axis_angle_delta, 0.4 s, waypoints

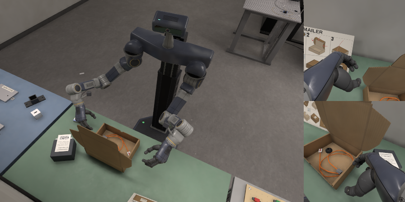R 525 -264 129, -22 44 -87, 95 31 -8, 67, tips 15 6 124, 23 87 125, 6 88 125, -10 40 66, -21 39 60. L 627 159 260, 26 -72 -64, -94 -34 0, 27, tips 15 -26 124, 24 -68 125, 6 -68 125, -10 -40 66, -22 -39 59. Base. Camera 1011 306 1174, -61 -23 -76, -43 90 7

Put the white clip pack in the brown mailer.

right position: -2.9 -12.9 -2.9; rotation: -0.85 -0.45 -0.26 26.0; gripper: 6.7; thumb: 0.0 0.0 0.0; index: 0.0 0.0 0.0; middle: 0.0 0.0 0.0; ring: 0.0 0.0 0.0; little: 0.0 0.0 0.0
left position: 0.0 0.0 0.0; gripper: 2.7; thumb: 0.0 0.0 0.0; index: 0.0 0.0 0.0; middle: 0.0 0.0 0.0; ring: 0.0 0.0 0.0; little: 0.1 0.0 0.0
base: 0.0 0.0 0.0
